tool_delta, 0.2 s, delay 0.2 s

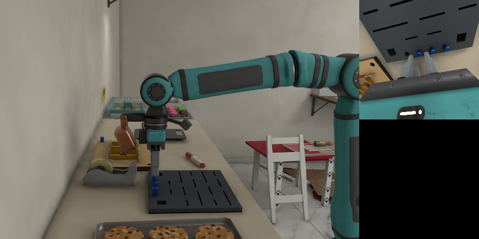R -59 346 964, 0 100 0, 11 0 -99, 27. Base. Camera 404, 1 20 98, 100 -3 0

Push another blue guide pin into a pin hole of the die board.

R500499525 B500500500
